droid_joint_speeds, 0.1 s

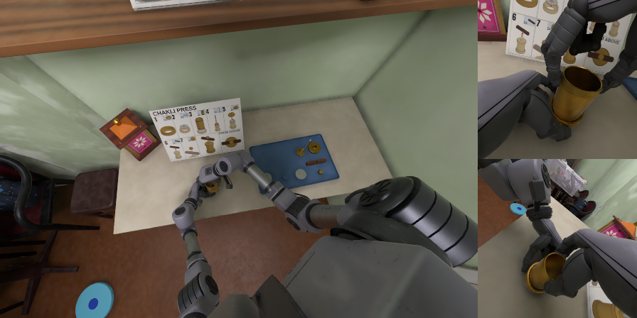R joints 2 -1 83 -148 64 117, 443 -74 86, 1 0 -100, 59 80 0, 52, tips 16 11 124, 23 79 125, 5 77 125, -12 43 56, -28 40 51. L joints 12 -9 36 -113 39 132, 446 -59 11, -23 -68 -69, -97 24 8, 46, tips 13 -6 124, 24 -87 126, 5 -45 63, -12 -43 55, -28 -40 51. Torso joints 626. Base. Camera 201 -39 913, 27 -25 -93, -68 -73 0

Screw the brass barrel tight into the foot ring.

[0.00, 0.00, 0.00, 0.00, 0.00, 0.00, 0.62, 0.000, 0.000, 0.000, 0.000, 0.000, 0.000, 0.000, 0.000, 0.000, 0.000, 0.000, 0.000, 0.000, 0.000, 0.000, 0.00, 0.00, 0.00, 0.00, 0.00, 0.00, 0.52, 0.000, 0.020, -0.001, 0.002, -0.025, -0.005, 0.000, 0.000, 0.000, 0.000, 0.000, 0.000, 0.000, 0.000, 0.000, 0.000, 0.000, 0.000, 0.00]
